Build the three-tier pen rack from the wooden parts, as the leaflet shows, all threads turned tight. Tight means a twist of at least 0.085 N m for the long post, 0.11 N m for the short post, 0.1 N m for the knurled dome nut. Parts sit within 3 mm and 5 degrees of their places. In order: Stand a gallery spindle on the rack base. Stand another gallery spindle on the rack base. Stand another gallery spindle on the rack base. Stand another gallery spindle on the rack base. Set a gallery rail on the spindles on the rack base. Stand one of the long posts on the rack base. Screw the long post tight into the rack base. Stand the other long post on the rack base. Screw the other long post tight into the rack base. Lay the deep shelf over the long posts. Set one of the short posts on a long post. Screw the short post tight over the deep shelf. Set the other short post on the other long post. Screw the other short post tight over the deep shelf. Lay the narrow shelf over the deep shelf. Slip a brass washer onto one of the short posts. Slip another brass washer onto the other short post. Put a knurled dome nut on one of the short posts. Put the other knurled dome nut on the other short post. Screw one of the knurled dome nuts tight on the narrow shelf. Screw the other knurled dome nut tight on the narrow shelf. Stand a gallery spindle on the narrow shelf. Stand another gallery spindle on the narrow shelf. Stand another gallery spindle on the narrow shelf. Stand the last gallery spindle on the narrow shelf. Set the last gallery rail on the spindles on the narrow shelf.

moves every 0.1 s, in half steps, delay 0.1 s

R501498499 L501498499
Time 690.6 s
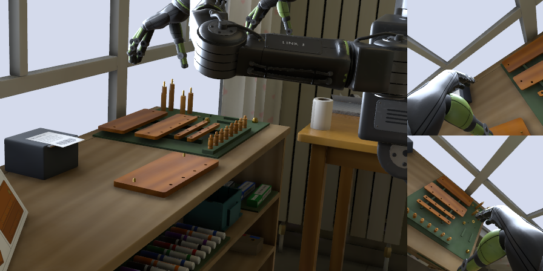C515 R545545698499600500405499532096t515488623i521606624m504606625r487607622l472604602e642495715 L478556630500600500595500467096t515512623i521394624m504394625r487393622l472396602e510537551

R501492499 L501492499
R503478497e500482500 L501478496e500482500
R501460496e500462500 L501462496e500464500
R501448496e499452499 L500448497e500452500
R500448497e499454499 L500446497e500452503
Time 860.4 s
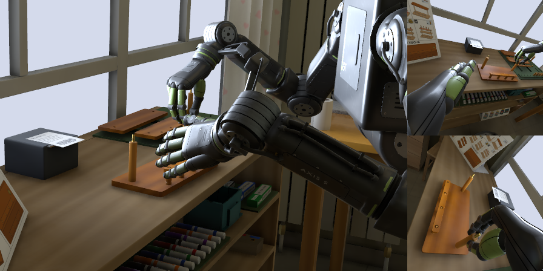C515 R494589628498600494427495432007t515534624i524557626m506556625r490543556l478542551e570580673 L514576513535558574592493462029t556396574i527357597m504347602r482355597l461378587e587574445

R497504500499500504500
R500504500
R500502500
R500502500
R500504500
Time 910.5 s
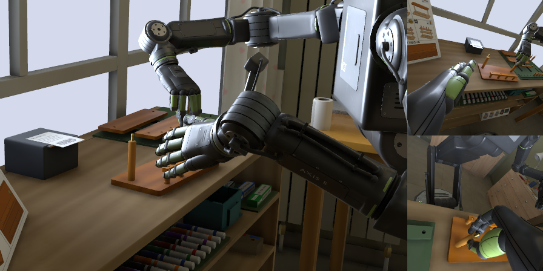C515 R494592629504600495564494424008t515536625i524560626m506559626r490540561l479540555e539540679 L514576513535557574592493462029t556396574i527357597m504347602r482355597l461378587e587574445

Rr500500497l500500498
R501500501501530501500e521492518 L490504507496510504500
R504500501501574501500 L472516520487524510500
R506500503501602501500t501508497r499501498l500501499 L454526533478540520500e397512525
R506500503499608501500t502509497i499495498l500501499 L440536544473554530500e373520549
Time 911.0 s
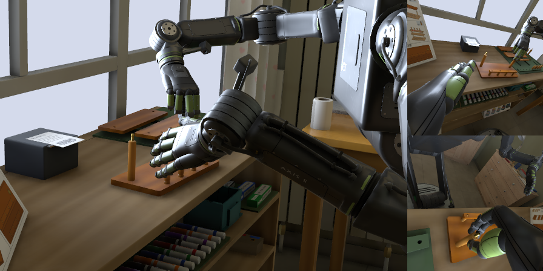C515 R494592629502600495525495403007t513536624i524559626m506558626r490540558l479540553e550537687 L508580517542566562585496447029t556396574i527357597m504347602r482355597l461378587e574575447

R506500503499602501500t503511496i499494498m500494497 L434538547475558534500
R506500503499592501500r500501499l500501499 L438536543479554536500
R506500500499584501500t503510497 L445534539483550534500
R506500500501578501500r500502499 L451534536488548533500
R506500500501570501500 L456530533493544533500
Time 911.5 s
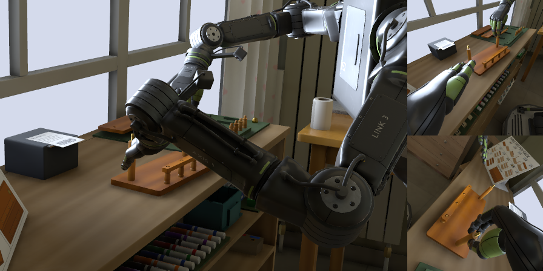C515 R495592629497600496445495417006t514537624i525560626m506558625r490542556l478542551e568532695 L492591526540587527549504413029t556396574i527357597m504347602r482355597l461378587e546576463

R506500500500566500500 L461528529495540531500
R507500499500564500500 L461528529495538531500
R506500497501566501500 L464530531500540531500
R504500499501568501500 L465532533503542531500
R503500497501568501500i498493497 L466534534505542532500
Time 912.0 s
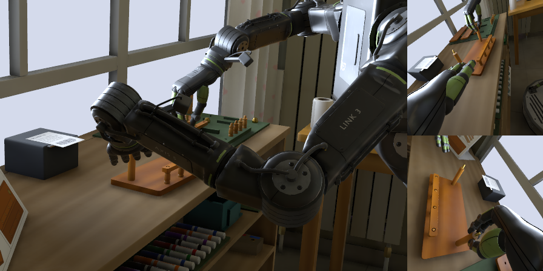C515 R495592629494600498407494463006t513538624i525560626m506558625r490543556l478542551e571532695 L480600535522597513510511401029t556396574i527357597m504347602r482355597l461378587e535575474

R503500497500576500500 L469538540506542531500
R503500497500592500500t505509498 L476544550509540531500
R501500496501604501500t507509497i498494498e399546457 L486544554509534525500
R500498494501612501500 L500536545506520514500
R501496493503598500500t505505499i499496499m500498499 L509522531
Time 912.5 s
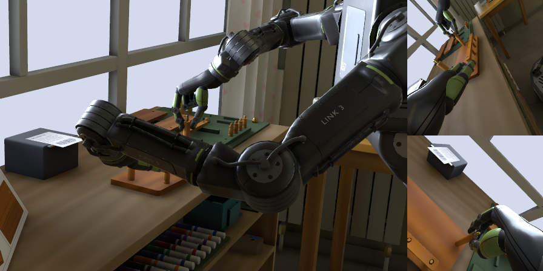C515 R495592629494600502411494546005t511538623i524560625m506555624r490543556l478542551e551542687 L474611547504599516476516404029t556396574i527357597m504347602r482355597l461378587e530576486

R501496493503554500500t501501500i500499500m500502501 L507508513
R501498496501498499500t500498500i500501499m500505501
R500498500499442493500t500496500i500503500m500507501 L504496499
R499498504496404490500t501491500i500507499m500509500r500499501l500499501
R499498504497390492500t503490500i499508500r500498504l500499504
